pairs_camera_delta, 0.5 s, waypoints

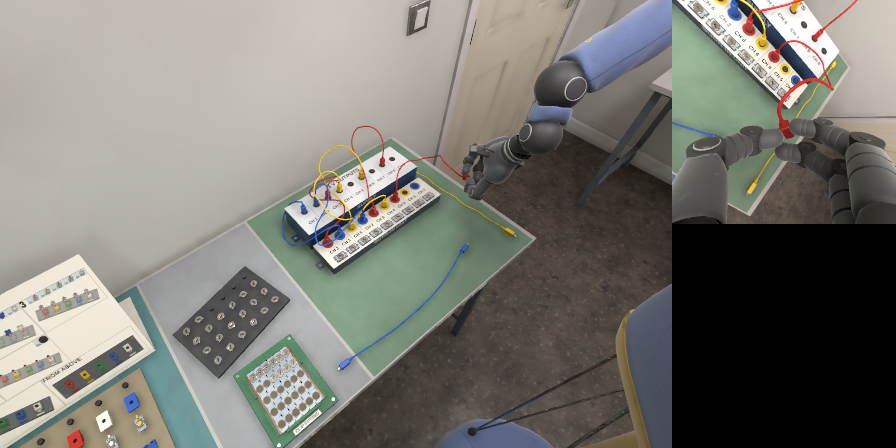R 356 -121 1005, -21 22 95, 23 -94 26, 0, tips 0 -12 160, 15 15 162, -15 0 156. Base. Camera 921, -4 -61 -79

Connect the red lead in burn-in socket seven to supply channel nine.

position x=-3 y=-4 z=+1 rotation rx=-0.6 ry=-1.0 rz=+2.3 thumb thumb_x=+0 thumb_y=+11 thumb_z=-7 index index_x=+0 index_y=-16 index_z=-9 middle middle_x=+0 middle_y=-2 middle_z=-2 | base forward=+0 left=+0 turn_left=+0.0
